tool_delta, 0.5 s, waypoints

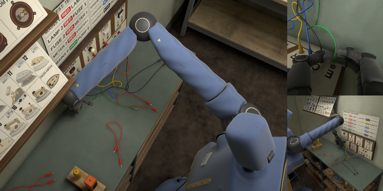R -253 1389 715, -4 92 40, -37 36 -86, 4, tips 0 -15 158, 15 11 160, -15 12 160. Base. Camera 1489, 6 87 48, 100 -7 0

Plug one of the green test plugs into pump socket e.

R491499504500500500496t500503498i500497498m500496498 B500500500
